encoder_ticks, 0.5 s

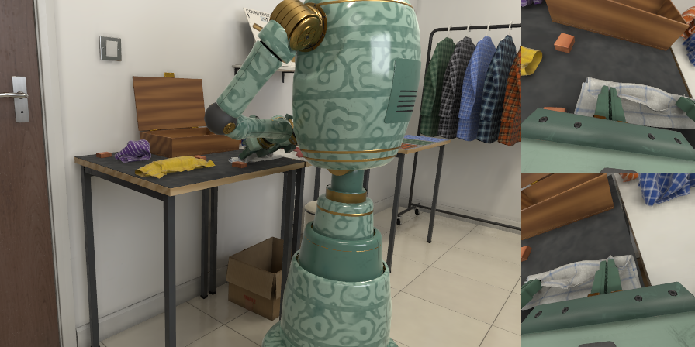R joints 21 36 -68 116 -5 -78 -74, 425 -126 825, 83 8 -56, 3 -99 -10, 2. L joints 41 21 -93 107 10 -102 -55, 419 29 825, 82 -5 -57, -5 -100 2, 2. Torso joints 359. Base. Camera -597 1108 1094, 64 -74 -22, -75 -66 4
2285,2461,1273,3364,1990,1158,1203,2,2518,2283,991,3263,2164,890,1419,2,359,0,0,2048

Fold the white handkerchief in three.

2277,2467,1273,3376,1991,1151,1204,3,2509,2287,992,3275,2164,880,1420,3,359,0,0,2048
